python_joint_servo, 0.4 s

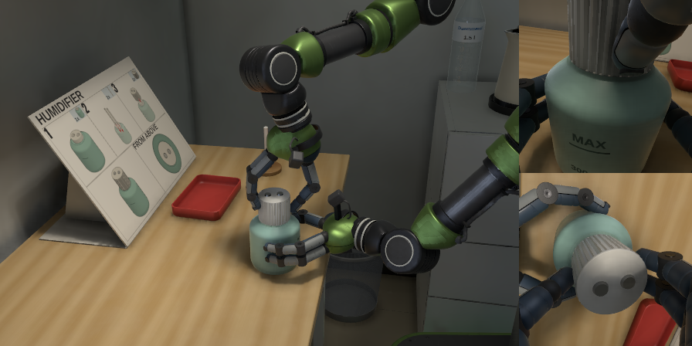R joints -38 28 56 12 -104 31, 507 122 125, 28 5 -96, 95 13 29, 49, tips 0 -34 145, 12 33 147, -12 32 147. L joints -5 -2 41 134 -56 -59, 508 124 55, 99 -4 -10, -4 -100 0, 82, tips 0 51 145, 12 -49 146, -12 -49 146. Torso joints 753. Base. Camera 475 941 589, 6 -89 -44, -100 -5 -4
right.servo_j([-0.671, 0.493, 0.974, 0.216, -1.809, 0.546])
right.gripper.move(0.049)
right.move_thumb(0.000, -0.034, 0.145)
right.move_index(0.012, 0.033, 0.147)
right.move_middle(-0.012, 0.032, 0.147)
left.servo_j([-0.091, -0.036, 0.710, 2.335, -0.980, -1.033])
left.gripper.move(0.082)
left.move_thumb(0.000, 0.051, 0.145)
left.move_index(0.012, -0.049, 0.146)
left.move_middle(-0.012, -0.049, 0.146)
torso.move(0.753)
base.move(0.000, 0.000, 0.000)

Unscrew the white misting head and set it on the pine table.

right.servo_j([-0.677, 0.499, 0.966, -0.197, -1.823, -0.511])
right.gripper.move(0.035)
right.move_thumb(0.000, -0.019, 0.141)
right.move_index(0.012, 0.021, 0.144)
right.move_middle(-0.012, 0.020, 0.145)
left.servo_j([-0.092, -0.037, 0.711, 2.333, -0.978, -1.034])
left.gripper.move(0.067)
left.move_thumb(0.000, 0.024, 0.142)
left.move_index(0.012, -0.027, 0.144)
left.move_middle(-0.012, -0.026, 0.144)
